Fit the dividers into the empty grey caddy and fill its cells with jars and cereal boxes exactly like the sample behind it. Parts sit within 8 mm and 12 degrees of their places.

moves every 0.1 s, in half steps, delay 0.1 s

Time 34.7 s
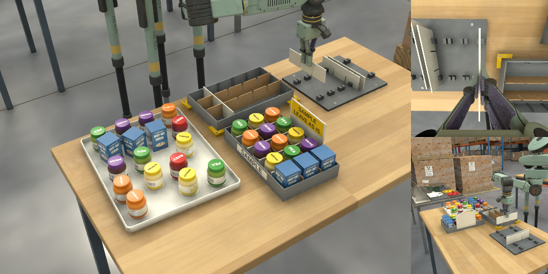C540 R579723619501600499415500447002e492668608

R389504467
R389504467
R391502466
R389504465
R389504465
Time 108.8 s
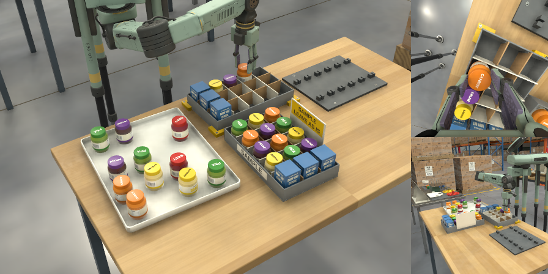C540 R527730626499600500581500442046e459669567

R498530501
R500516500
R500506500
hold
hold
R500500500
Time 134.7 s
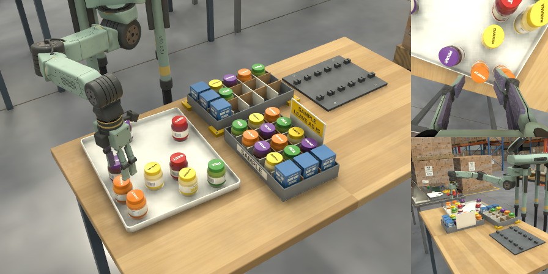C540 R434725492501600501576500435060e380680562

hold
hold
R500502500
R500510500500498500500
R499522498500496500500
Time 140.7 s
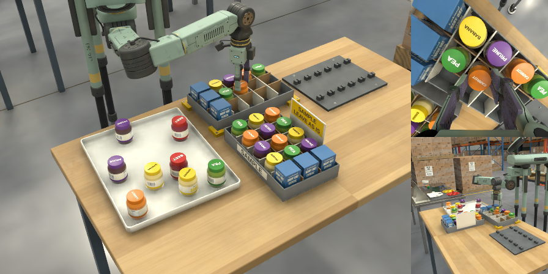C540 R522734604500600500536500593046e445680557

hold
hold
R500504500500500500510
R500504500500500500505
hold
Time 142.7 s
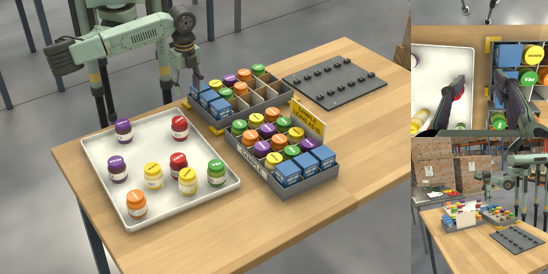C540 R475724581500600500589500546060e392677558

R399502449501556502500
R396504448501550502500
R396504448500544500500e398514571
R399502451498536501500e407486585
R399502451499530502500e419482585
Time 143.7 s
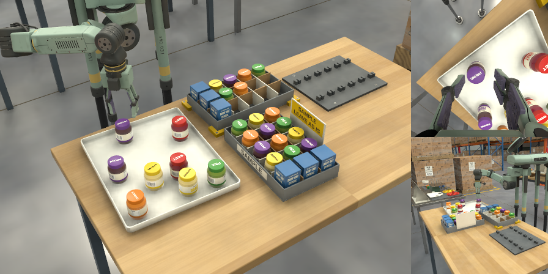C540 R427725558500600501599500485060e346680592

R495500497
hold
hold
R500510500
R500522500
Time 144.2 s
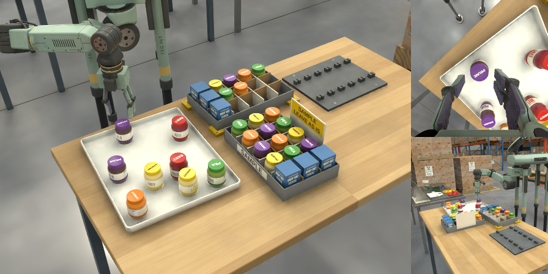C540 R426725557500600500599500485060e344679594

R501536502
R501544502
R500542500
R500530500
R500514500
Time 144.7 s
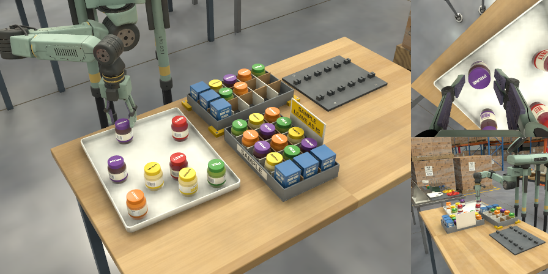C540 R426734557500600500599500485060e343683594

R500506500
hold
R500500500500500500480
hold
hold
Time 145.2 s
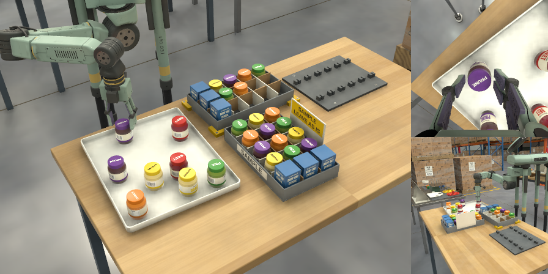C540 R426735557500600500599500485056e343684594

hold
hold
hold
R500496500500500500492
R500480500
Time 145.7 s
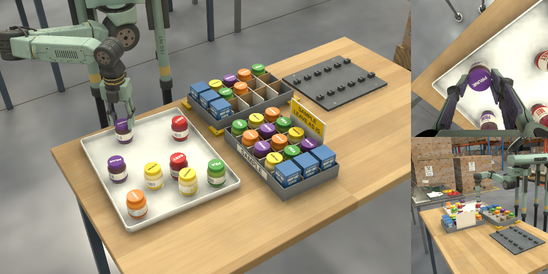C540 R426735557500600500599500485046e343684594

R500456500
R502426501
R512404505
R534408517
R559430530
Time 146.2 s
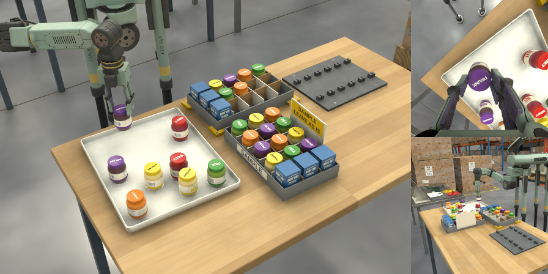C540 R427719558500600499599500485046e345677594

R581460540
R596482548
R601496551e569452452
R601498549e576470441
R601498551502498499500e586486432
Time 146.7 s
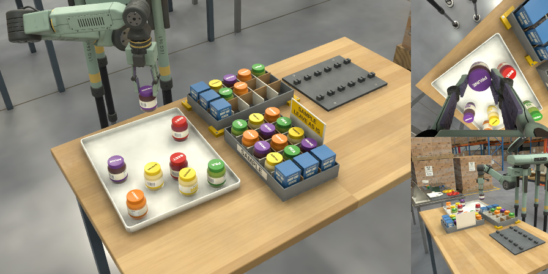C540 R449712569499600499599501485046e359664584

R601498551e596504425
R603498550e606504430
R601496551499498498500e610508437
R601498551e615506446
R604498552499498498500e619498459
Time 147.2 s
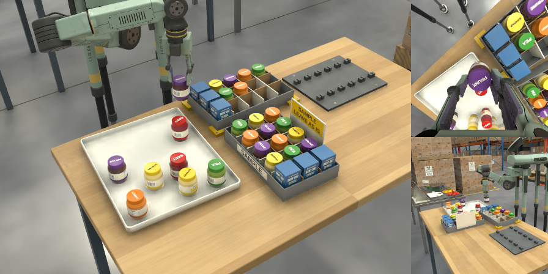C540 R475711582499600500599501487046e385663566

R601498551499498498500e624506466
R604496552499496498500e625504477
R601496549e620498490
R603496550e626510495
R601496551e625512504
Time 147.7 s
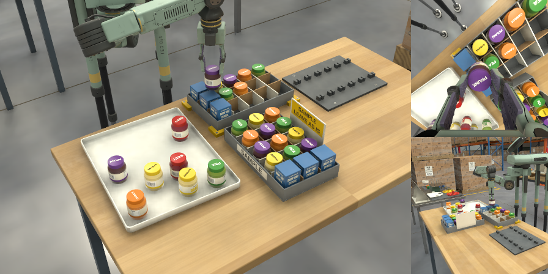C540 R501711595499600500599501489046e417663559

R599498551501498498500e613502516
R601498551
R601502549499498498500
R591518543
R573538534
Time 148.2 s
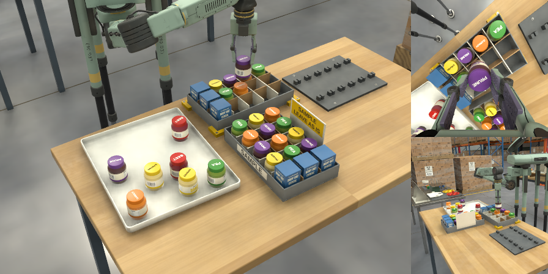C540 R527711609499600500600501490046e447663564

R544548520
R521546508
R504528501
R499512498
hold
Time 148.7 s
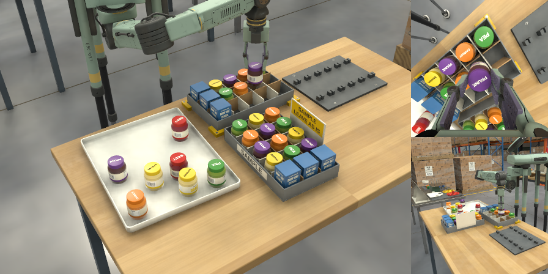C540 R535721613500600500600500490046e458667567

hold
R500510500
R500522500
R500534500
R500538500
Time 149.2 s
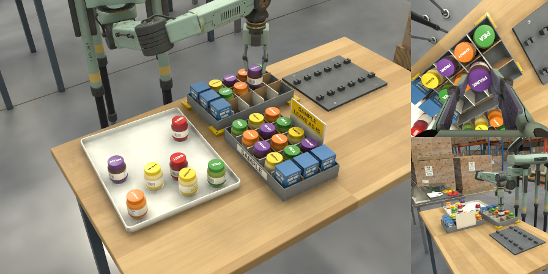C540 R535724612500600500600500490046e458668566

R500540500
R500538500
R500536500
R498532501
R500518500
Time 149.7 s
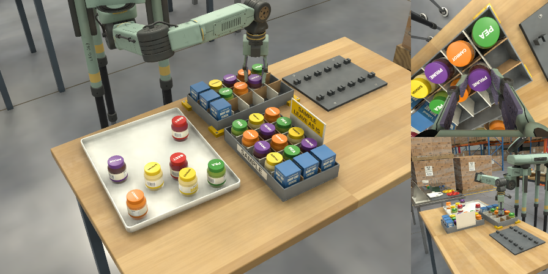C540 R535734612500600500600500490046e458673565

hold
hold
R500500500
R500502500500500500510
R500502500500500500505
hold
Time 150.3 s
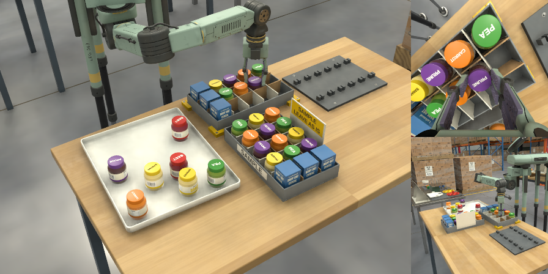C540 R535735612500600500600500490048e459674565

hold
R500496500
R498480499
R493462492
R479452473
R465450452500500500509
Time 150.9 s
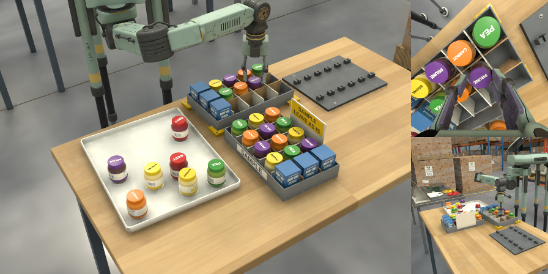C540 R535732612500600500600500490051e458672565

R447466430
R439484418
R436498413
R436500413
R434500414501502502500
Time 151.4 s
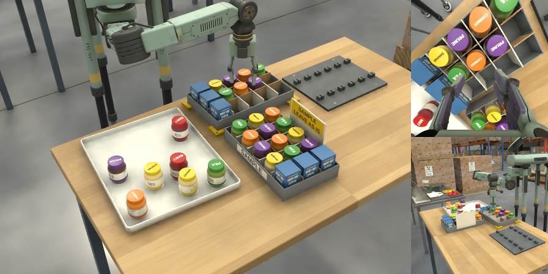C540 R522724595501600500600499490060e439670559

R433500412
R436502413
R436502413
R436500413
R433500412
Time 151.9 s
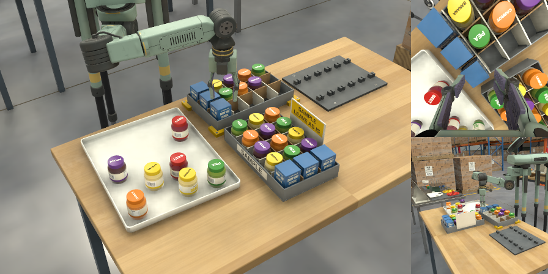C540 R505725572500600500599500490060e417674555

R434500414498502501500
R433500412
R435500411
R435500411
R436500415
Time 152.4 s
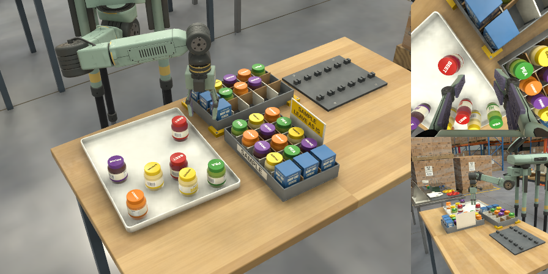C540 R490724552500600500599500489060e399678556

R433500412
R433502412500502500500
R434502414
R436500413
R436498413
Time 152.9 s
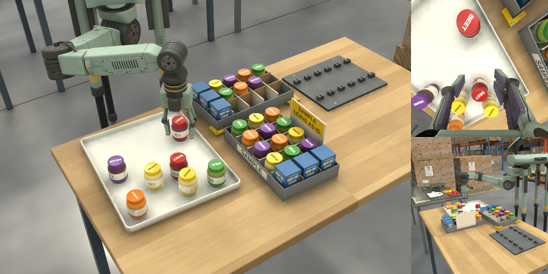C540 R472725527501600501599499488060e388681558

R436500413
R439500418
R450500432
R466500456
R483500478
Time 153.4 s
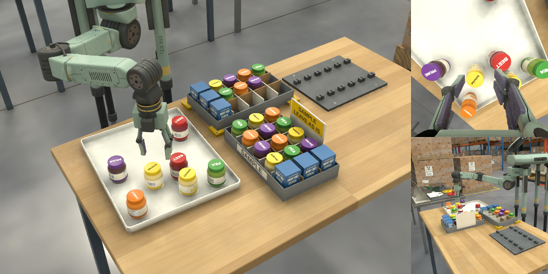C540 R456725506501600501599499488060e385682559

R495500491
hold
hold
hold
hold
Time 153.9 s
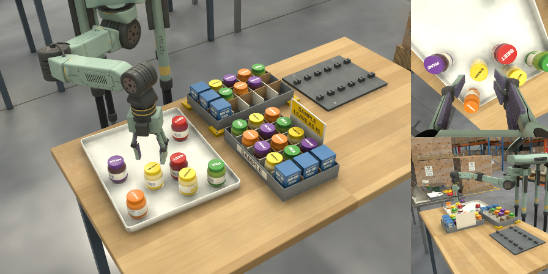C540 R454725503500600500599500488060e385682559

R500510500
R498522501
R498538501
R499544502
R501540502
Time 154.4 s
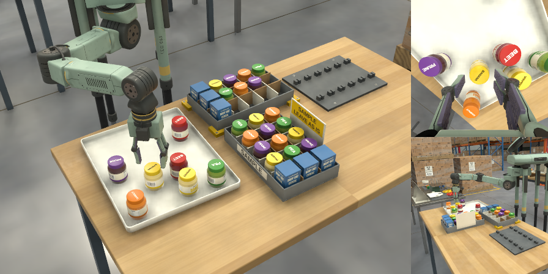C540 R454730503500600500599500488060e385684559

R500530500
R500516500
hold
hold
R500500500500500500480
hold
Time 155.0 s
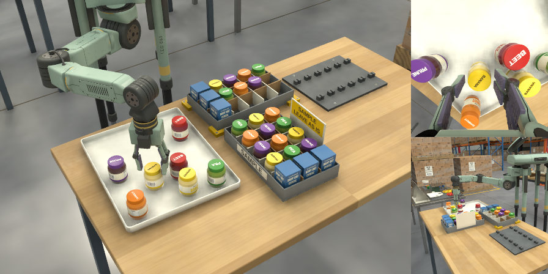C540 R454735504500600500599500488060e383687559

hold
hold
hold
hold
R500496500500500500492
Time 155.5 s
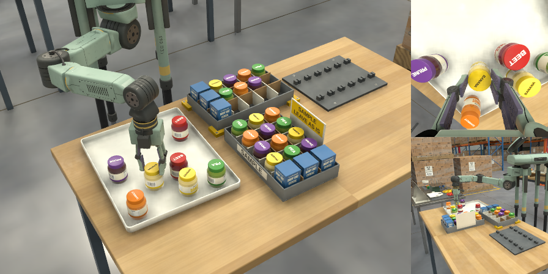C540 R454735504500600500599500488046e383687559

R500478500
R500454500
R502420501
R506400506e519436507
R523404527e519424513
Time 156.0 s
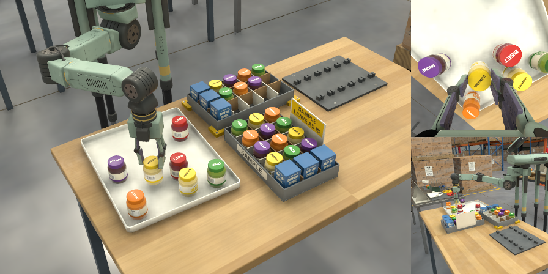C540 R454727504500600500599500488046e385683559

R540422548501502502500
R560456572
R570480585500502500500
R572498591500502500500
R574498592500504500500
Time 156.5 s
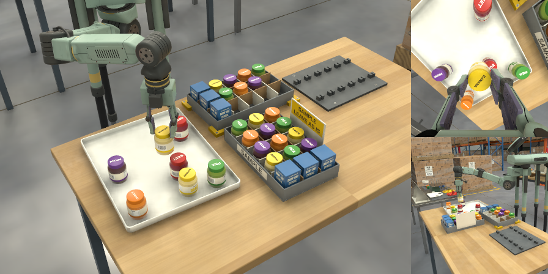C540 R465711517500600500599500487046e389670561

R576500592502504499500
R574500592502506499500e537496491
R574500590501506498500e543498489
R574500590499506498500e549496489
R574498590500506500500e556484493
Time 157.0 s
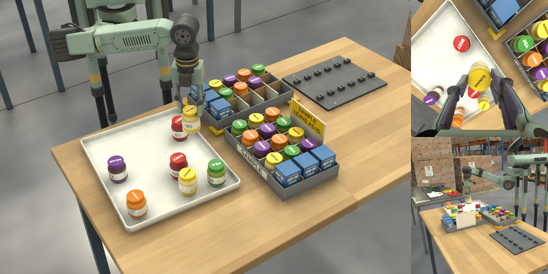C540 R484711540500600500598500482046e397668560

R576498592502508499500e561482496
R576498592502508499500e567478500
R574500590502508499500
R574500590500508500500e575492500
R574498592499508498500e582498500
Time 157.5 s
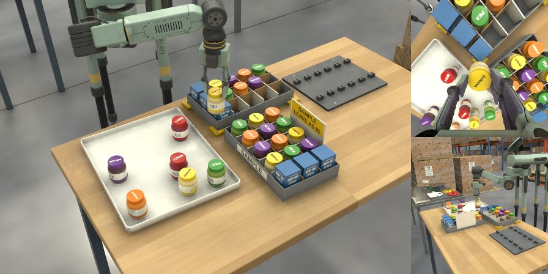C540 R503711563499600500597501476046e414663559

R574498590499508498500e588510500
R571498589502506499500e591516504
R574500590502506499500e593510511
R574500590499506498500
R574498590499506498500
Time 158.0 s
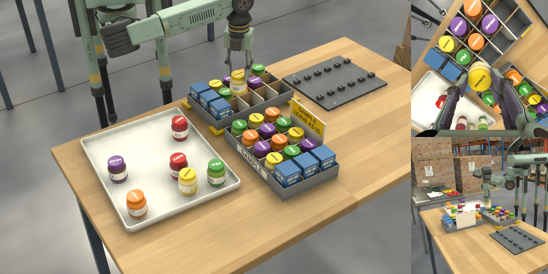C540 R521711587499600500595501470046e437665560

R574498592
R574500590500504500500
R573504589
R566514580499502498500
R557530570501502498500
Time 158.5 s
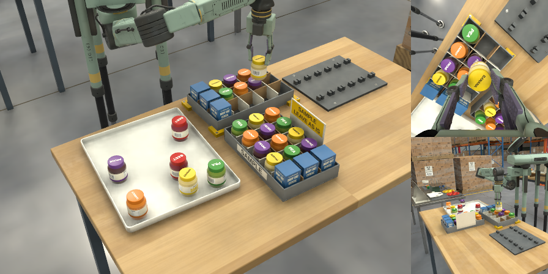C540 R540711610499600499594501466046e460662571

R537544547
R519546521
R506530505
hold
hold
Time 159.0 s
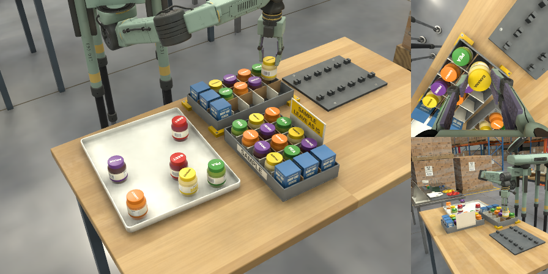C540 R549720621500600500594500465046e471666576

hold
R498512501
R500524500
R500536500
R500538500
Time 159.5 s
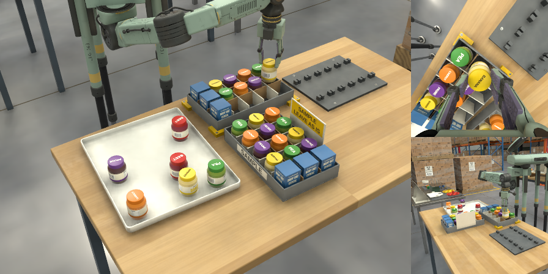C540 R549723621500600500594500465046e471667575

R500540500
R500540500
R498536501
R500530500
R500516500
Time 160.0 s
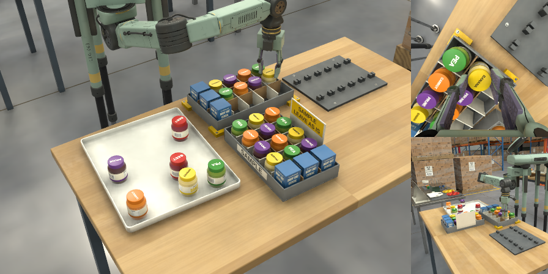C540 R549733621500600500594500465046e471672574

R500506500
hold
hold
R500502500500500500510
R500502500500500500505
hold
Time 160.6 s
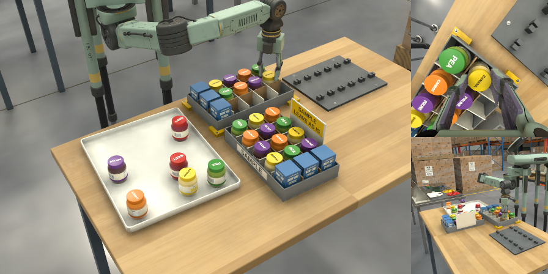C540 R549735621500600500594500465047e471673574

hold
R498490499
R492474494
R477462480
R454462458500502500500
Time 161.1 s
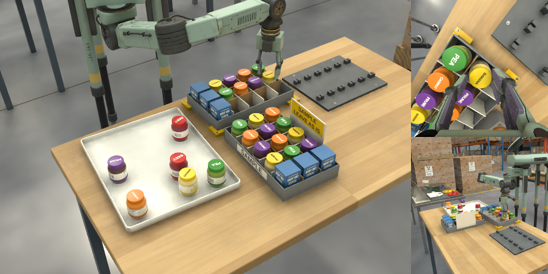C540 R548732620500600500594500465051e471672573

R433470439500502500509
R422486430500502500500
R417496427
R416498425501504502500
R416498425
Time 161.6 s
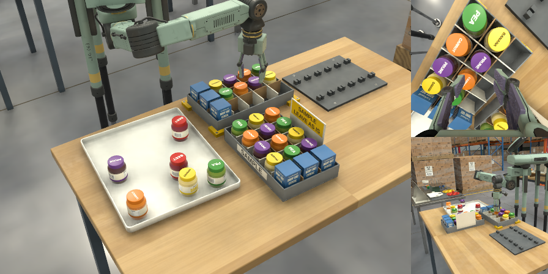C540 R530727604501600500593499464060e452668564

R417498427501504502500
R417500427499504502500
R416498425499506502500
R419498426501506502500
R417498427500506500500
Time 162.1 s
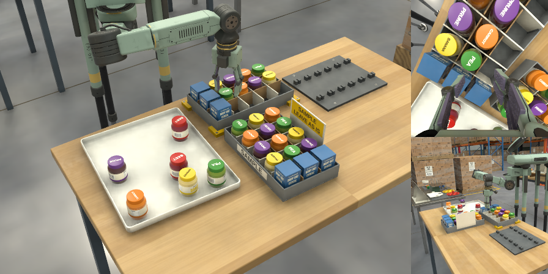C540 R508727585500600500591500460060e425669557

R417498427500506500500
R417498427501506502500
R420498428501506502500
R416500425499508502500
R417498427498506501500
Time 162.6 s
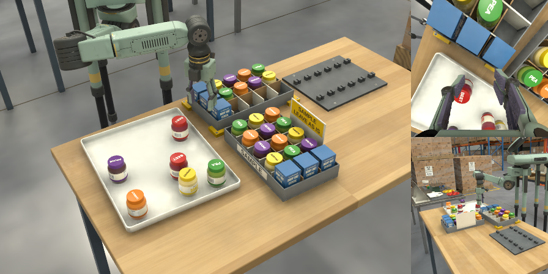C540 R487726566500600501589500455060e400673557

R419498426498506501500
R416498425500506500500
R416498425501506502500
R415498426501506502500
R416498425
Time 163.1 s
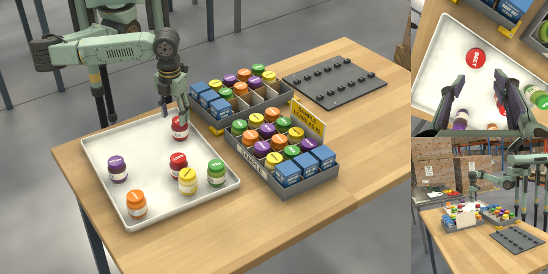C540 R466725547500600500587500450060e380677563

R417498427498504501500
R419498426498504501500
R419498426
R420498428501502502500
R418498429499502502500
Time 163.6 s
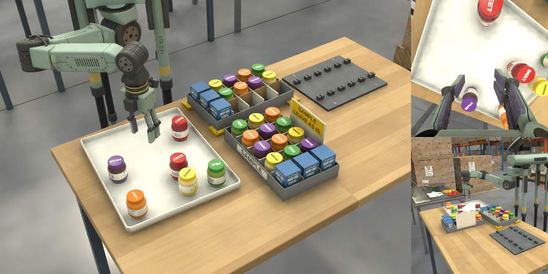C540 R445725528501600500585500447060e367680570

R417498427498502501500e479484521
R428498436498502501500e487472519
R446498452e493478512
R468500472
R488500487
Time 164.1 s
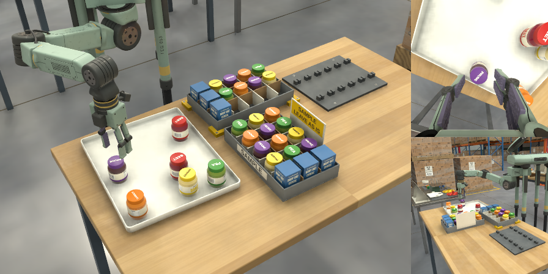C540 R427725513500600500584500446060e363678574

hold
hold
hold
hold
R500510500
R501522502
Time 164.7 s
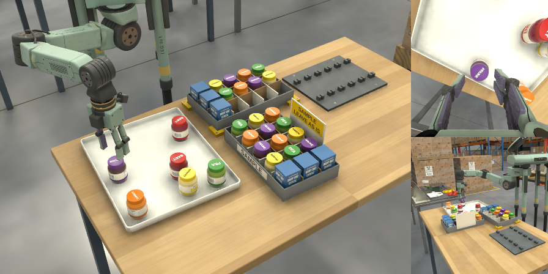C540 R427725512500600500584500446060e363678574

R501538502
R501544502
R500540500
R500530500
R500516500
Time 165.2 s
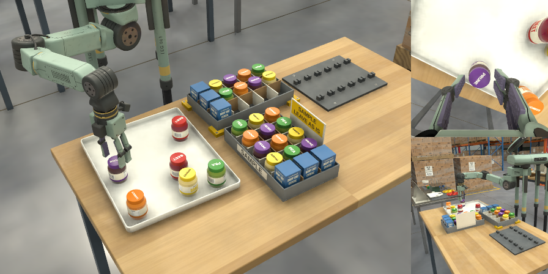C540 R427733512500600500584500446060e361682574

hold
hold
R500498500500500500480
hold
R500500500
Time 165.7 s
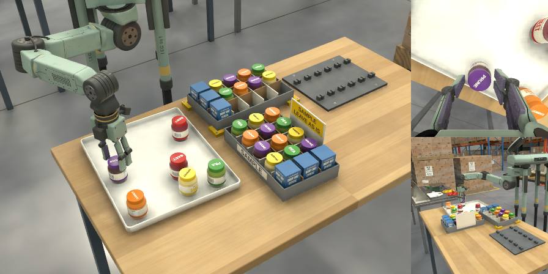C540 R427735512500600500584500446058e361683574

hold
hold
hold
R500498500
R500482500500500500492
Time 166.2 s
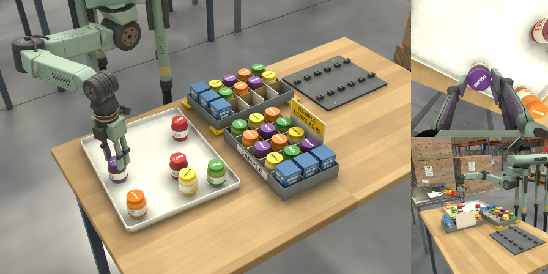C540 R427735512500600500584500446046e361683574

R500458500
R503426503
R509404508
R530408522
R552424539
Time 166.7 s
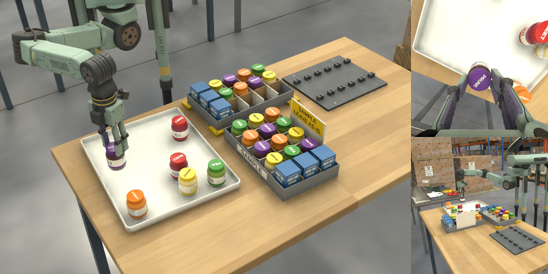C540 R427722513500600500584500446046e363676574

R571456554500498500500
R580478563502496499500
R587490567502494499500
R587492567
R590492569500494500500
